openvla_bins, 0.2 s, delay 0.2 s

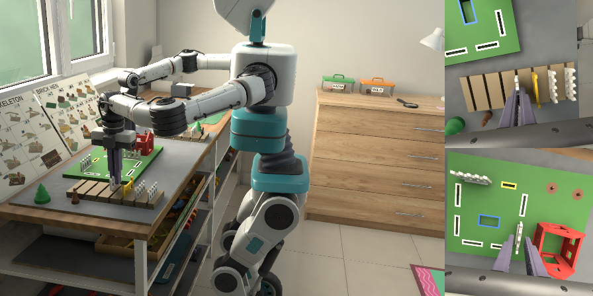R -357 -9 1618, -5 94 34, 14 -33 93, 24. L -344 102 1340, -5 94 34, 98 11 -16, 5. Base. Camera 641, 5 -94 -34

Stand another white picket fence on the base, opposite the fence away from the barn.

133 107 129 128 119 126 48 130 116 152 128 126 128 0 128 128 128
